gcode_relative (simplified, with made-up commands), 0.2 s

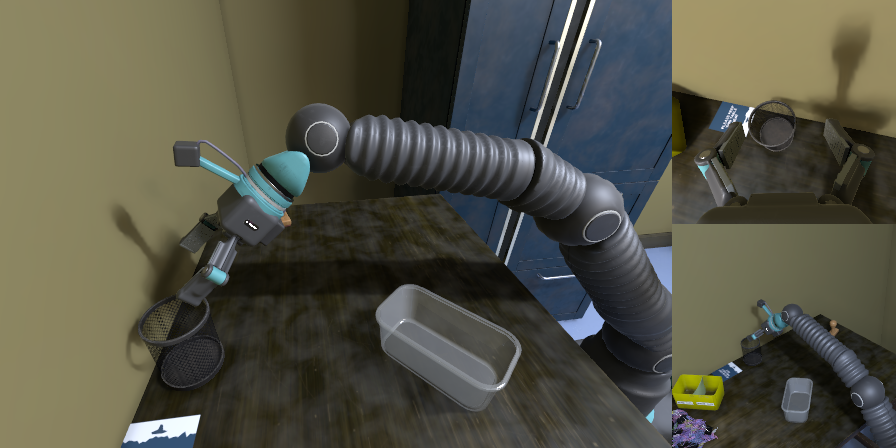R 873 24 145, 77 20 -61, 26 -97 0, 96. Camera 715 346 394, -9 -85 -52, -99 12 -3

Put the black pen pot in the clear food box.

G91 G1 X-3.0 Y11.4 Z-0.7 A-0.3 B0.4 C0.9 S96.0
